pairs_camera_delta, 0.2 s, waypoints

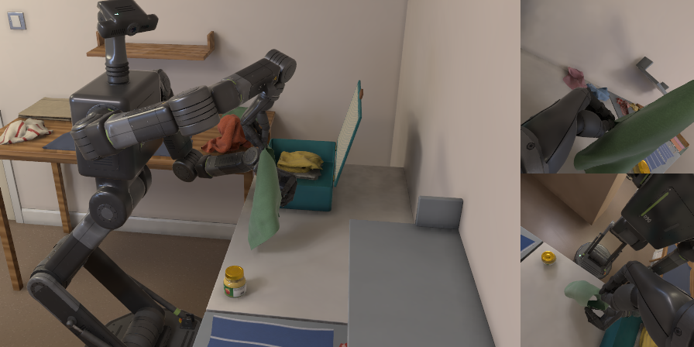R 7 -80 1539, 30 87 39, -94 21 26, 0, tips 13 43 124, 22 48 125, 4 53 126, -12 47 122, -28 49 110. L 62 65 1652, -15 58 -80, -99 -6 14, 0, tips 15 -41 125, 21 -51 126, 3 -45 125, -13 -47 122, -28 -49 109. Base. Camera 951, 0 -90 -44

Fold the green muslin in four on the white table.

R: position x=+3 y=+2 z=-3 rotation rx=+0.5 ry=+7.8 rz=+5.1 thumb thumb_x=+8 thumb_y=+39 thumb_z=-24 index index_x=-4 index_y=-22 index_z=-12 middle middle_x=+1 middle_y=-14 middle_z=-8 ring ring_x=+0 ring_y=+0 ring_z=+0 little little_x=+0 little_y=+0 little_z=+0 | L: position x=+3 y=-5 z=+2 rotation rx=+0.9 ry=+0.1 rz=-0.3 grip=+1 thumb thumb_x=+7 thumb_y=-41 thumb_z=-24 index index_x=-3 index_y=+25 index_z=-12 middle middle_x=+3 middle_y=+11 middle_z=-6 ring ring_x=+0 ring_y=+0 ring_z=+0 little little_x=+0 little_y=+0 little_z=+0 | base forward=+0 left=+0 turn_left=+0.0
